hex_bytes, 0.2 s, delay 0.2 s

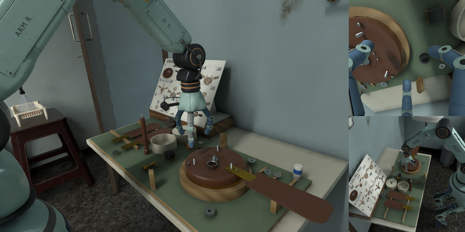R 38 312 654, 0 100 -1, 18 1 98, 93, tips 0 -67 147, 42 24 147, -42 24 147. Base. Camera 1198, -3 35 94, 100 8 0

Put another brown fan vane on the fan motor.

9CF9FF83F7FE7FF619578800800800800800800800800800800800800
